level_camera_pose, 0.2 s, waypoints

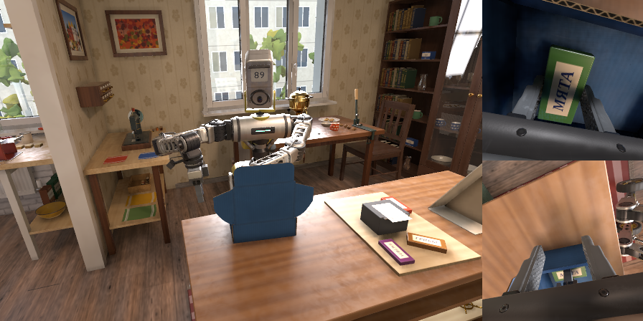R -170 473 896, 9 100 1, -14 0 99, 50. L 10 607 903, 0 100 0, 99 0 14, 48. Base. Camera 636, -1 36 93, 100 4 0
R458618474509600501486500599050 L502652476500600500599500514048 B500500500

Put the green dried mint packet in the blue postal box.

L503654476500600500599500514038
